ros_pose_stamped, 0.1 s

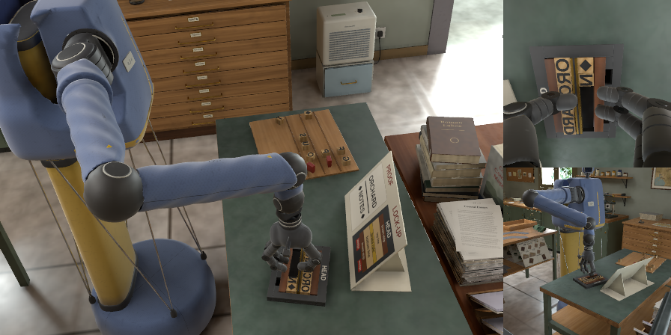R 619 -572 54, 1 -1 -100, -97 26 -1, 26, tips 0 -26 159, 15 23 161, -15 23 160. Camera 591 -1601 1289, -5 77 -64, 100 0 -7
pose: {position: {x: 0.6187, y: -0.5724, z: 0.0539}, orientation: {x: -0.608, y: 0.794, z: -0.006, w: 0.002}}
gripper: {position: 0.0265}
thumb: {thumb_x: 0.0000, thumb_y: -0.0257, thumb_z: 0.1589}
index: {index_x: 0.0152, index_y: 0.0232, index_z: 0.1605}
middle: {middle_x: -0.0152, middle_y: 0.0234, middle_z: 0.1602}

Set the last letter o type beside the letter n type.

pose: {position: {x: 0.6286, y: -0.5219, z: 0.0562}, orientation: {x: -0.540, y: 0.842, z: -0.005, w: 0.002}}
thumb: {thumb_x: 0.0000, thumb_y: -0.0247, thumb_z: 0.1589}
index: {index_x: 0.0152, index_y: 0.0228, index_z: 0.1604}
middle: {middle_x: -0.0152, middle_y: 0.0229, middle_z: 0.1601}
